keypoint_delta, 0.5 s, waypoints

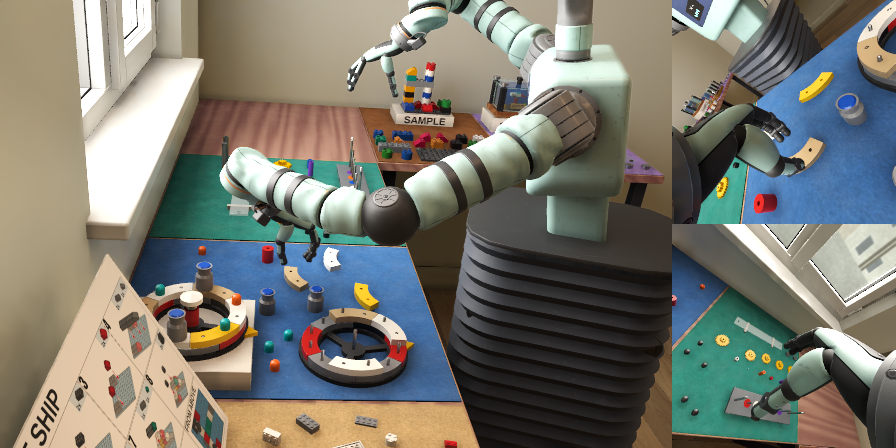R 111 373 1480, 0 100 0, -96 0 27, 81, tips 13 -10 103, 18 89 104, 3 90 105. L -26 616 1134, 1 100 -1, -90 1 -44, 36, tips 12 -15 105, 18 -63 105, 3 -64 105. Base. Camera 1428, 3 43 90, 100 -8 0

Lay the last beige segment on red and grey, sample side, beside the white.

R500500500500500500500500499 L497521509499499504500500500t500500500i500501500m500500500 B500500500
